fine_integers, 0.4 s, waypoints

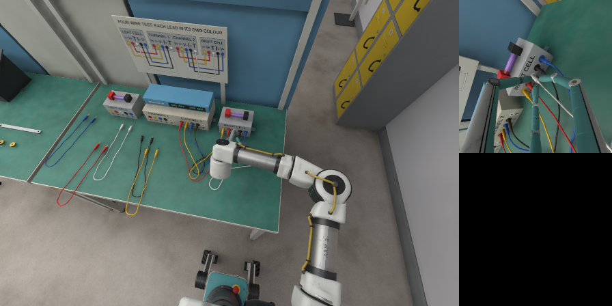R 759 91 80, 84 -3 -55, -55 3 -84, 19, tips 0 -15 199, 14 8 199, -14 9 199. Base. Camera 231 9 890, 47 10 -88, 20 -98 0
75944,9142,8030,-15847,16653,-8925,1889,0,-1512,19945,1365,806,19933,-1418,856,19937,0,0,0

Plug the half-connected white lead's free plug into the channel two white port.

68568,834,9523,-12255,21584,-10453,1891,0,-1518,19942,1307,797,19938,-1318,756,19937,-2,13,-2
